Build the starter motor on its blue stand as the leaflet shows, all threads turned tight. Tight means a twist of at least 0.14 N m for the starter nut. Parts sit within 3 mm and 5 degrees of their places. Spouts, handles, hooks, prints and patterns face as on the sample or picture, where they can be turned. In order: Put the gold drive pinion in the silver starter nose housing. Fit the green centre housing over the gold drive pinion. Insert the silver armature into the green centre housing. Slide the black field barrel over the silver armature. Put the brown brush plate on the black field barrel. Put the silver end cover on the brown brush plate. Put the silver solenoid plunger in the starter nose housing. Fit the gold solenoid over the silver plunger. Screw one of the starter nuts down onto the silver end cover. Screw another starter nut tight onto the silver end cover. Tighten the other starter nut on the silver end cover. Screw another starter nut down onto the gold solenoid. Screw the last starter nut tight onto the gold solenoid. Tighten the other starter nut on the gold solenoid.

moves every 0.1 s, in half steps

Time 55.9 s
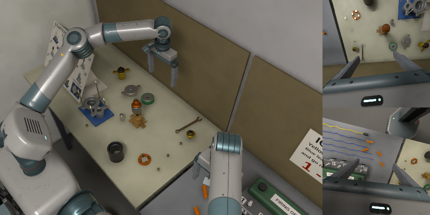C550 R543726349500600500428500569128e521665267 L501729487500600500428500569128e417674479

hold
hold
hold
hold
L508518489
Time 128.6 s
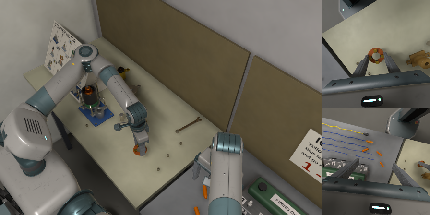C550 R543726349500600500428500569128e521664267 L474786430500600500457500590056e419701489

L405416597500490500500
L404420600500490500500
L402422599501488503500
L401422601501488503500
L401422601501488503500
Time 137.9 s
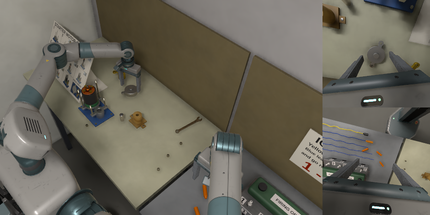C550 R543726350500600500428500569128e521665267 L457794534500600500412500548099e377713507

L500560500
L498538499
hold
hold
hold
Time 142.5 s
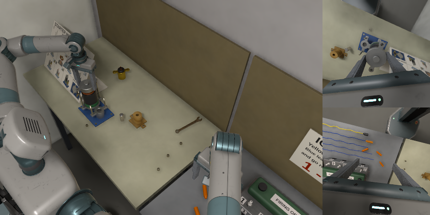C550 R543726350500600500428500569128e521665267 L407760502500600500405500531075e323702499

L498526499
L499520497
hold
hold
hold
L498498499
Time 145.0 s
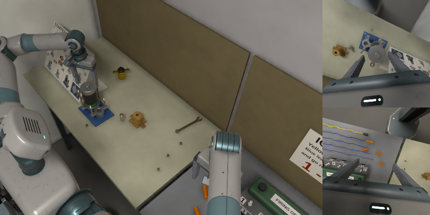C550 R542726350500600500428500569128e521665267 L408755502500600500404500529090e324700500

L577416462500466500500e586432509
L600460453500462500500e603438512
L611508448500462500500
L612548446500460500500
L610572447500460500500
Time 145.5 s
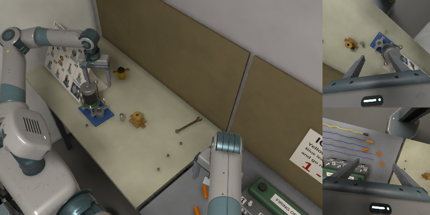C550 R543726350500600500428500569128e521665267 L427749493500600501400500503090e341690502

L599588451500460500500
L589602457499462497500
L574612463499462497500e584526513
L563620468499462497500
L550614474501464498500
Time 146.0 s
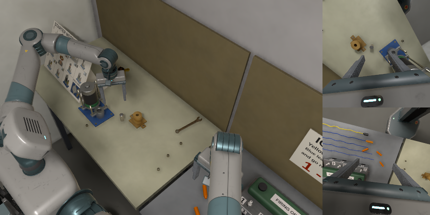C550 R543726350500600500428500569128e521665267 L443769485499600500403499477090e360693505

L540600480501470498500
L528572486501478498500
L514542491
hold
hold
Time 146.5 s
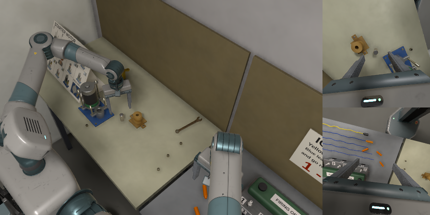C550 R543726350500600500428500569128e521665267 L448781483499600501406500466090e368698506

L498500499
hold
L498500499500500500460
L500512500500498500460
L501532498498496499462
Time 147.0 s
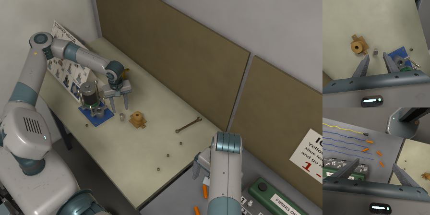C550 R543726350500600500428500569128e521665267 L448781483500600501406500466053e368699506

L501550498498494499500
L501562498
L498560499501496498500
L498554499
L496538498
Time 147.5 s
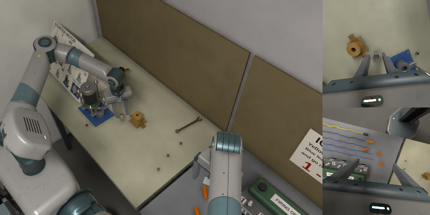C550 R543726350500600500428500569128e521665267 L449792483500600500407500463046e369705507

hold
L498508499
hold
hold
L498498499500500500460
L498498499500500500460
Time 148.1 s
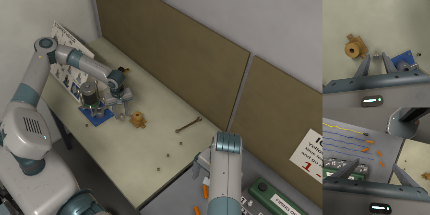C550 R543726350500600500428500569128e521665267 L449794483500600500407500463046e369706507

L498498499500500500460
L498498499500500500479
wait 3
L497484501e501488498
L496460500e496474495
L490426502e486456492
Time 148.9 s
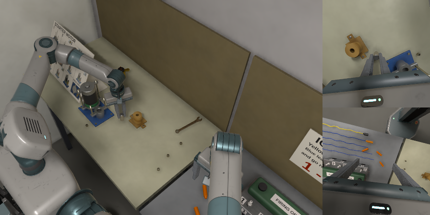C550 R543726350500600500428500569128e521664267 L449793483500600500407500463021e369705507

L483396502
L476372503
L470360505
L468356505
L466354505e460436481
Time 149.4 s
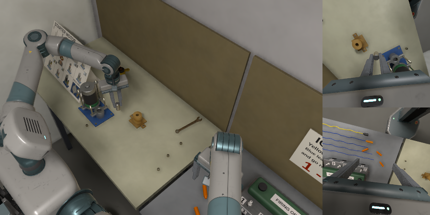C550 R543726350500600500428500569128e521665267 L445773484501600500407501463021e362694505

L461356504e458438480
L452360506499500502500e452442479
L430384513e432462482
L402420518e408486485
L387474521
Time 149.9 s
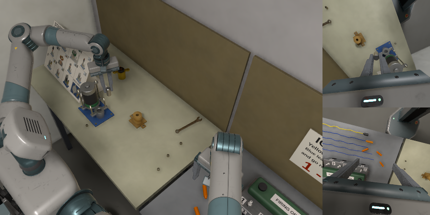C550 R543726349500600500428500569128e521665267 L435747486500600500407500463021e351685501

L388528520
L410578516
L443612508
L471630503
L489632499e494558515
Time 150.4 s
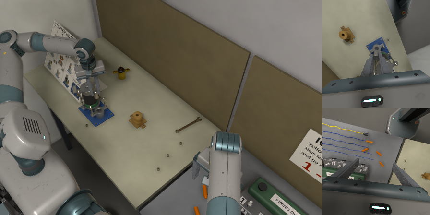C550 R542726350500600500428500569128e521665267 L419759489500600500407500463021e336695502

L496618498e502546513
L496596498
L496566498
hold
L499516497
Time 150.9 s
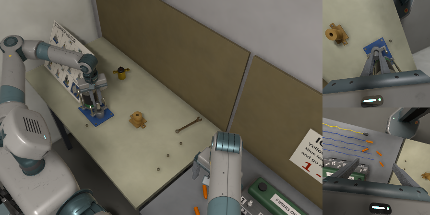C550 R543726350500600500428500569128e521665267 L419777489500600500407500463021e336702504

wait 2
L498498499
hold
L498500499
L497506496
L497514496
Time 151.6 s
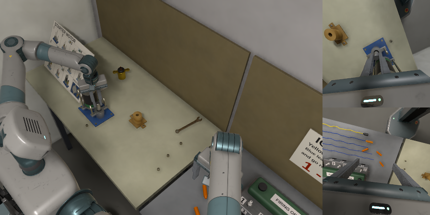C550 R543726350500600500428500569128e521665267 L419778489500600500407500463021e336703504

L497524496
L498530499
L498532499
L498528499
L498522499501498498500
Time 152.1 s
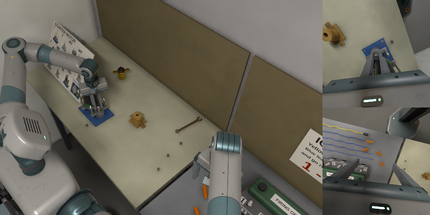C550 R543726350500600500428500569128e521665267 L419783488500600500407500463021e336705504

L498514499
hold
L498502499500500500500
hold
hold
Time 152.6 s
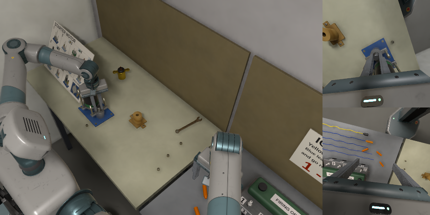C550 R543726350500600500428500569128e521665267 L419785488500600500407500462021e336706505

L498498499
hold
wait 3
L498498499500500500510
L498498499500500500507
hold
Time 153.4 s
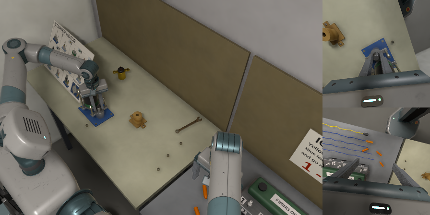C550 R543726350500600500428500569128e521665267 L419785488500600500407500462028e336706505

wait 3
L499486497
L499458497
L498420499
L498386499
L498360499e494440486
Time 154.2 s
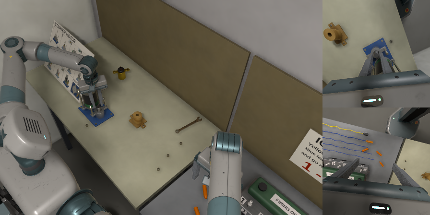C550 R543726350500600500428500569128e521665267 L419777489500600500407500462028e335703504

L499348497
L502346510
L508354532500502500500
L516382563500504500500
L525428597500506500500
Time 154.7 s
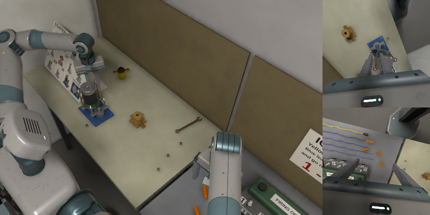C550 R543726349500600500428500569128e521665267 L420749492500600500407500463028e336692501

L533476622e539494507
L536518637502506501500
L536542641502506501500
L536556641
L536562641503506499500
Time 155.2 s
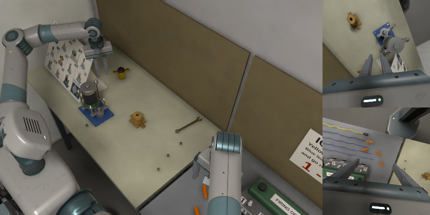C550 R543726350500600500428500569128e521665267 L426748514500600499406500466028e344693503

L536564641e570528517
L536566641503506499500
L538564642
L537564640503506499500
L537564640
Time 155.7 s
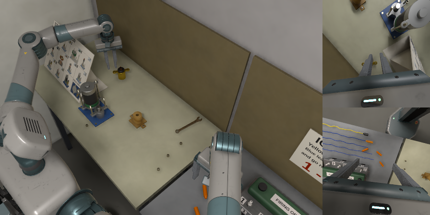C550 R543726350500600500428500569128e521665267 L435761543500600498405500469028e358699506

L533562629504506500500
L528560610
L521552579504504500500
L511536547
hold
